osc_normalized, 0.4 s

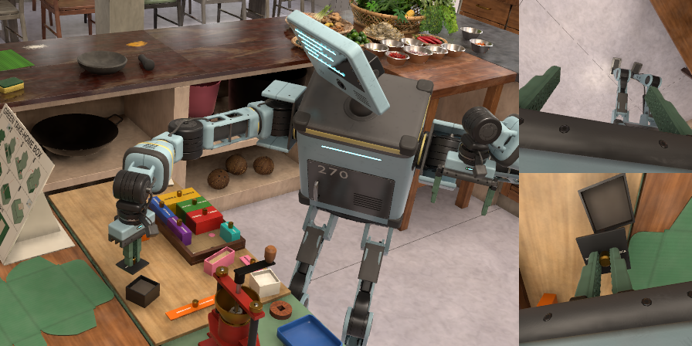R 664 -415 899, -2 -1 -100, 97 -26 -1, 13. L 355 306 1104, 1 0 -100, 0 -100 0, 110. Base. Camera 1802 228 1875, -84 -25 -48, -33 94 9

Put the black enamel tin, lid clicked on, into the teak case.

[0.148, 0.207, -0.001, 0.004, 0.008, 0.123, 0.99, 0.000, 0.000, 0.000, 0.000, 0.000, 0.000, -1.00, 0.000, 0.000, 0.000]
